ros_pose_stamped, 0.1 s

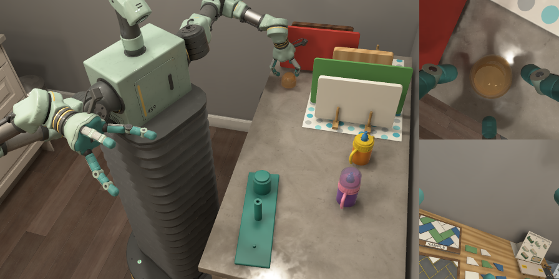R 439 -344 597, 98 16 -14, 18 -98 12, 142, tips 0 -82 147, 71 41 147, -71 41 147. L 134 649 83, 6 27 -96, 99 -12 3, 76, tips 0 46 146, 40 -23 147, -40 -23 146. Base. Camera 1033 -629 1259, -53 46 -71, 72 69 -9
right_pose: {position: {x: 0.4386, y: -0.3440, z: 0.5971}, orientation: {x: -0.747, y: -0.109, z: -0.655, w: 0.014}}
right_gripper: {position: 0.1421}
right_thumb: {thumb_x: 0.0000, thumb_y: -0.0818, thumb_z: 0.1467}
right_index: {index_x: 0.0707, index_y: 0.0408, index_z: 0.1467}
right_middle: {middle_x: -0.0707, middle_y: 0.0408, middle_z: 0.1467}
left_pose: {position: {x: 0.1336, y: 0.6488, z: 0.0828}, orientation: {x: -0.740, y: -0.658, z: -0.114, w: 0.084}}
left_gripper: {position: 0.0764}
left_thumb: {thumb_x: 0.0000, thumb_y: 0.0463, thumb_z: 0.1463}
left_index: {index_x: 0.0398, index_y: -0.0233, index_z: 0.1468}
left_middle: {middle_x: -0.0401, middle_y: -0.0229, middle_z: 0.1463}
base: {forward: 0.0000, left: 0.0000, turn_left: 0.000}

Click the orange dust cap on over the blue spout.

right_pose: {position: {x: 0.4388, y: -0.3437, z: 0.5973}, orientation: {x: -0.747, y: -0.109, z: -0.656, w: 0.013}}
left_pose: {position: {x: 0.1328, y: 0.6533, z: 0.0652}, orientation: {x: -0.747, y: -0.664, z: -0.035, w: 0.025}}
left_thumb: {thumb_x: 0.0000, thumb_y: 0.0463, thumb_z: 0.1461}
left_index: {index_x: 0.0397, index_y: -0.0231, index_z: 0.1462}
left_middle: {middle_x: -0.0403, middle_y: -0.0230, middle_z: 0.1463}
base: {forward: -0.0001, left: -0.0001, turn_left: 0.000}
